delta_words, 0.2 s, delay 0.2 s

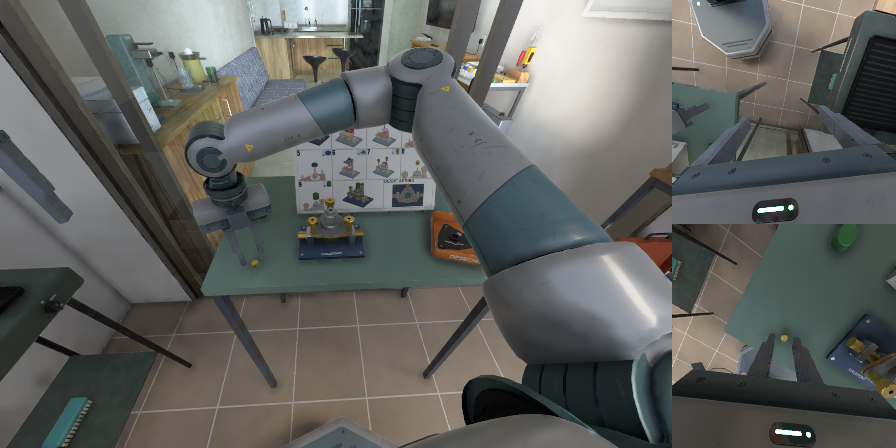R -194 429 358, 0 100 0, 88 0 48, 32. L -475 231 249, 0 100 0, -93 0 -38, 128. Camera 467, 0 68 74, 100 0 0

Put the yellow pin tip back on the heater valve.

R right 1 down 14 away 1 tipaway 0 L right 0 tipaway 0
